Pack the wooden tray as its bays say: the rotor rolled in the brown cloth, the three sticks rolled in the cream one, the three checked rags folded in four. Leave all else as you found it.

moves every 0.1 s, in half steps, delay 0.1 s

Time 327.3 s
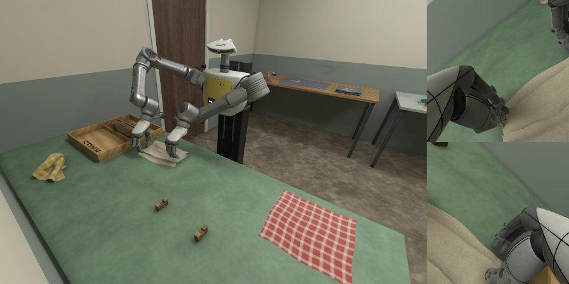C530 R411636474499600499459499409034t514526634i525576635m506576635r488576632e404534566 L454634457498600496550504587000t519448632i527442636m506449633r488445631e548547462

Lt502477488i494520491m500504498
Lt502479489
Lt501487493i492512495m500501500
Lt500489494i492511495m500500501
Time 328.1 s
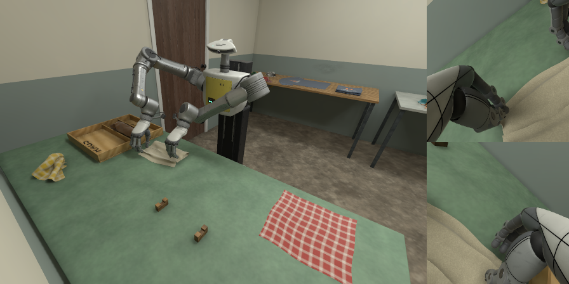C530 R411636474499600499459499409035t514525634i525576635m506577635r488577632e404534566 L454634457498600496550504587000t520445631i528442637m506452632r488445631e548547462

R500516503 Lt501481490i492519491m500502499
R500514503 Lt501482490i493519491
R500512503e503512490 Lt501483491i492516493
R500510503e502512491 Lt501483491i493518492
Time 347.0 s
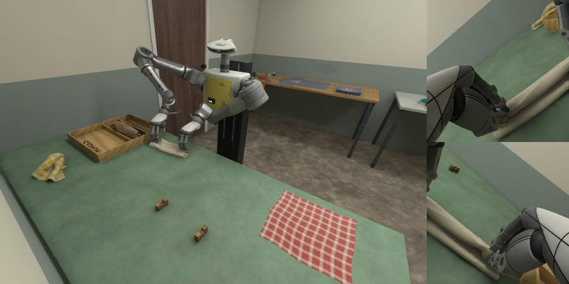C530 R424635500489595471465469411000t518547633i526558635m507558635r488552632e393534581 L464635478483595475553530579000t518452633i528443636m507442636r488449631e547555460

R508500516t503527487e499498502 L508500516t503475487
R508500516t503527486m499491496e500498500 L508500516t503475487i493518492
R506500515t503527486 L506500515t503475487
R507502513t503527487 L507502513t503475487
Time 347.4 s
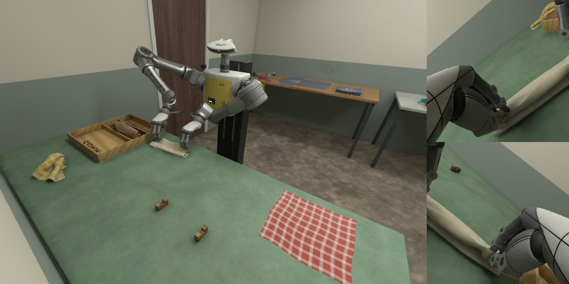C530 R425635503489595471465469411000t518547633i526558635m507558635r488552632e393534582 L466635481483595475553530579000t518452633i529444636m507442636r488449631e546555460

R507504513t503527487i495483493 L506502515t503474487i491515493
R507504513t503527487 L508504516t503474487
R506506515t503527486 L507506513t503474487i492516492
R507506513t503527486i498481492 L506508512t503475487i494519491
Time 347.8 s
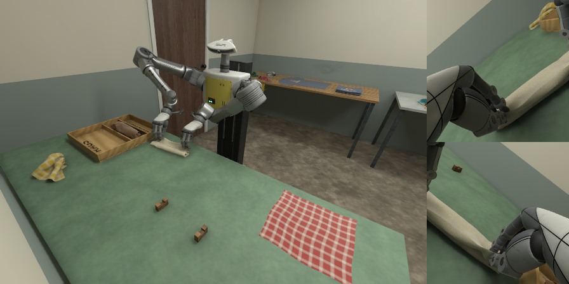C530 R427636505489595471465469412000t518547633i524559636m506557635r488552632e392535582 L467636484483595475553530579000t518453633i526443636m507442636r488449631e545557460

R505504509t503527486 L504504508t503474487
Rt503527487i495482492 Lt503474487
Rt503527487i491486494 Lt503474487i492518492m499511495
Rt503527487i492484493 Lt503474487i491516493
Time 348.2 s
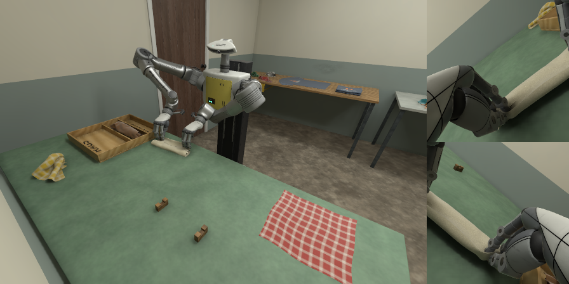C530 R427637507489595471465469411000t518547633i529557635m506557635r488552632e392536582 L468637485483595475553530579000t518453633i531445635m507442636r488449631e544558460

Rt503527487i496482492 Lt503474487i494519491
Rt503527487m500491496r500499500 Lt503474487
Rt503527487 Lt503474487
Rt503527487 Lt503473487i498522491
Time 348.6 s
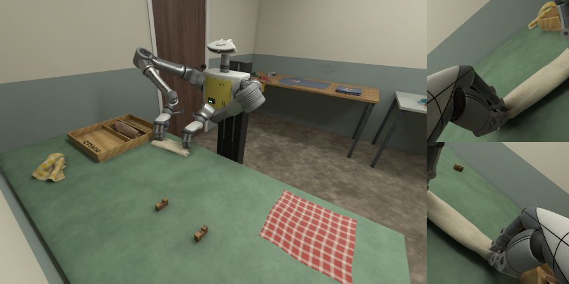C530 R427637507489595471465469411000t518548633i526559636m506557635r488552632e392536582 L468637485483595475553530579000t518453633i523441636m507443636r488449631e544558460

Rt503527486 Lt503473487
Rt503526487 Lt503474487
R502498501503500500500t502518492i496487494m499494497r500503500 L503498502501500498500t502481492i500516493m499505496r500497500
R502498504507500498500t500504498i498495497m499499499r500506500 L504498505505500496500t500494498i502508496m500501498r500495500
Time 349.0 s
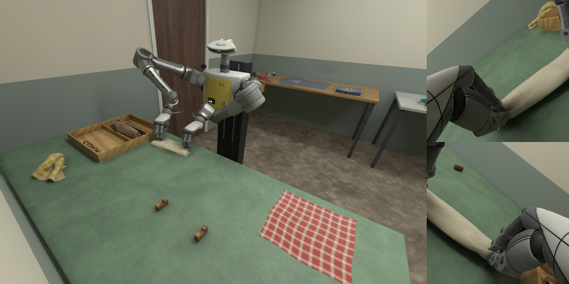C530 R427637507489595471465469411000t518548633i526559636m507557635r488551632e392536582 L468637485483595475553530579000t518454633i521441637m507444636r488449631e544558460

R504498505508500496500t499492501i499503499m500505500r500508500 L504498505506500495500t499506501i503498499m500494500r500492500
R504498505507500498500t499494501i499499499m500502500 L504498505506500495500t499505502i502501499m501498500
R504498505507500498500t498491502i499502500m501505501r500506500 L504498505505500496500t499508501i501497499m500495500r500493500
R504498505508500496500t499495500m500502500 L503498502505500496500t499503501i500498500m500498500r500497500
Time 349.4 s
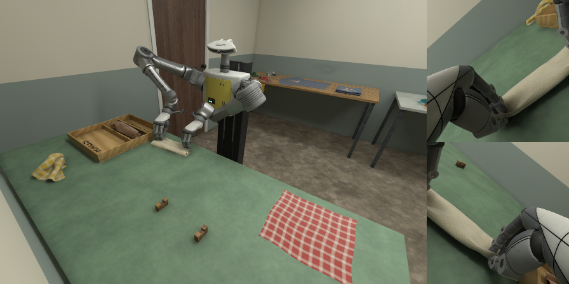C530 R428637508490597476465474410002t517542634i525560635m506560635r488559631e393534582 L468637486486597479554525580001t517458634i525440636m506440636r488441631e545557460

R502496504508500496500t499494500i500506500m500505500r500506500 L502498504506500495500t499505500i500495500m500495500r500495500
R502498504507500498500t500500499i500501500m500501500r500501500 L504498505508500496500t500501500i500499500m500499500r500499500
R501498506507500498500t500497500i500503500m500503500r500503500 L504496505508500496500t500503499i500496500m500496500r500496500
R502498507507500498500i500502500 L504498505506500495500t500500499i500499500m500499500r500499500e504486501
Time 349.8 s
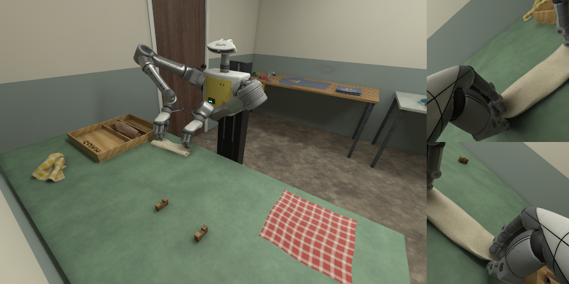C530 R428637509492598481464480409012t516536634i525564635m506564635r488565631e394531582 L469637487489598484555520581010t516463635i525437635m507436635r488436631e546555460

R502496504507500498500t499495500i500506500m500505500r500506500e510486497 L504498505505500496500t499504500i500496500m500496500r500496500e500486503
R502498504507500498500t499494500i500507500m500507500r500507500e509486495 L504498505505500496500t499507500i500494500m500494500r500494500
R502498504504500498500e505492496 Lt499507500i500493500m500494500r500493500
L502498501m500496500
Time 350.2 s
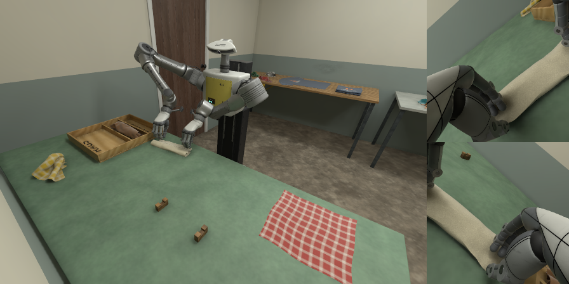C530 R428637510494599487464485408021t515532634i525570635m506569635r488570631e396529582 L469637488492599488555514582019t516467634i525432635m507432635r488432631e547552460

hold
hold
R503504500511500496500 L499502504509496495500
R504510501519500492500 L497508508517494488500
